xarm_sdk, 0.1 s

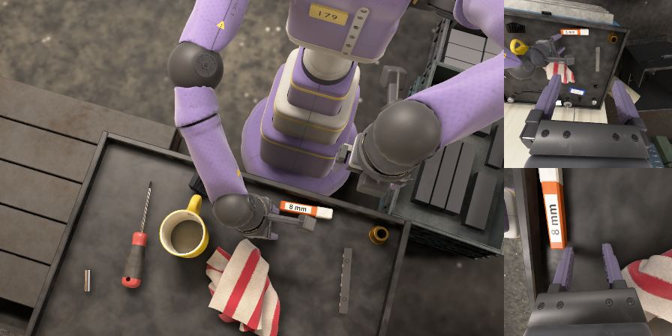R 430 -16 18, -9 37 -93, 97 23 0, 37. L 369 85 320, 0 0 -100, 0 100 0, 68. Camera 557 -18 976, -22 -7 -97, -29 96 0
right.set_servo_cartesian([429.7, -15.5, 18.3, -179.9, -22.2, 103.0])
right.set_gripper_position(463)
left.set_servo_cartesian([369.1, 84.7, 319.9, 179.9, -0.1, 180.0])
left.set_gripper_position(850)

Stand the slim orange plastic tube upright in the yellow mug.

right.set_servo_cartesian([432.8, -12.1, 21.7, -180.3, -22.2, 103.9])
left.set_servo_cartesian([369.1, 84.9, 319.9, 179.9, 0.0, 180.0])
